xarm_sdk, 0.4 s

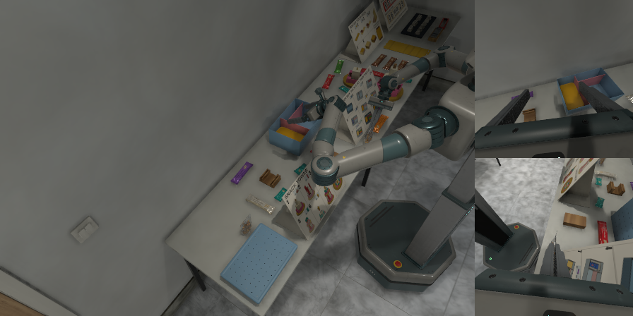R 441 -17 145, -20 58 -79, 94 33 0, 3. L 622 390 386, 76 10 -64, 14 -99 1, 128. Base. Camera -259 1303 1560, 56 -33 -76, -60 -79 -10
right.set_servo_cartesian([440.8, -17.3, 144.6, 179.8, -38.0, 109.4])
right.set_gripper_position(20)
left.set_servo_cartesian([622.2, 389.9, 385.7, 179.4, -50.1, 8.4])
left.set_gripper_position(848)
base.move(0.0, 0.0, 0.0)

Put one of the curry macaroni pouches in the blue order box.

right.set_servo_cartesian([469.2, -20.9, 251.5, 180.0, -38.1, 78.3])
right.set_gripper_position(1)
left.set_servo_cartesian([621.9, 389.7, 385.9, 179.4, -50.1, 8.4])
base.move(0.1, -0.1, 0.0)
